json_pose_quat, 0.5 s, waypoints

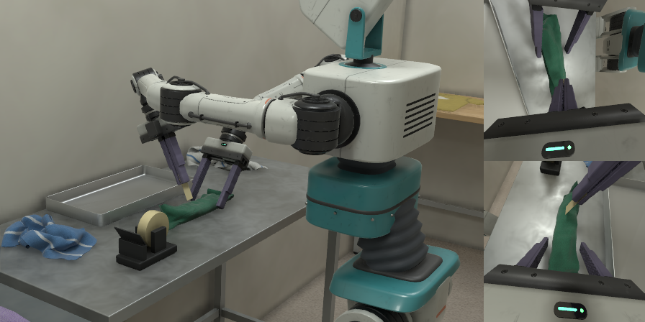R 478 1 845, -1 61 -79, 100 1 0, 82. L 492 85 920, -45 -1 -89, -89 -4 45, 2. Base. Camera -536 1354 1446, 53 -80 -28, -82 -57 3
{"right": {"position": [0.478, 0.001, 0.845], "rotation": [0.230, -0.665, -0.674, -0.227], "gripper": 0.082}, "left": {"position": [0.492, 0.085, 0.920], "rotation": [0.166, 0.703, -0.672, -0.165], "gripper": 0.002}, "base": [0.000, 0.000, 0.000]}

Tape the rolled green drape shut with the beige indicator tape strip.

{"right": {"position": [0.479, 0.001, 0.840], "rotation": [0.230, -0.665, -0.674, -0.226]}, "left": {"position": [0.494, 0.080, 0.915], "rotation": [0.174, 0.690, -0.682, -0.169], "gripper": 0.000}}
